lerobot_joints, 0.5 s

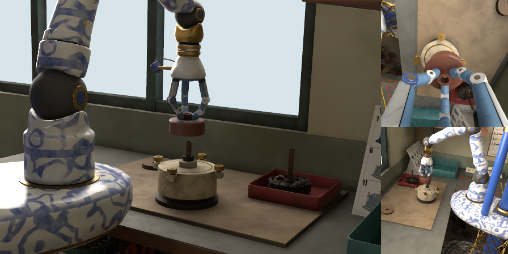R joints -28 15 -16 110 5 56 8, 455 101 234, 0 0 -100, 100 2 0, 22, tips 0 -18 146, 16 9 145, -17 11 146. Torso joints 557. Base. Camera -406 -1039 473, 60 78 -19, 80 -60 3
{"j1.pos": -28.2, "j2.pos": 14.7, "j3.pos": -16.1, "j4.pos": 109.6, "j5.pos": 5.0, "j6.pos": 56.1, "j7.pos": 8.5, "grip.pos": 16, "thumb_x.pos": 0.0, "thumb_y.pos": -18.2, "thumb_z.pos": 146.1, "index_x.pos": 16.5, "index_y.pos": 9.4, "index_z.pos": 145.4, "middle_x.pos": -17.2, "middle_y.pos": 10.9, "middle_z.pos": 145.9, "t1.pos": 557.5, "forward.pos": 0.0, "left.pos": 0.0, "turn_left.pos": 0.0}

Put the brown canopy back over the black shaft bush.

{"j1.pos": -26.7, "j2.pos": 14.1, "j3.pos": -16.8, "j4.pos": 112.0, "j5.pos": 4.4, "j6.pos": 54.6, "j7.pos": 6.5, "grip.pos": 5, "thumb_x.pos": 0.0, "thumb_y.pos": 2.2, "thumb_z.pos": 135.4, "index_x.pos": -7.2, "index_y.pos": -3.4, "index_z.pos": 130.5, "middle_x.pos": 7.5, "middle_y.pos": -4.7, "middle_z.pos": 129.5, "t1.pos": 557.5, "forward.pos": -0.1, "left.pos": -0.1, "turn_left.pos": 0.0}
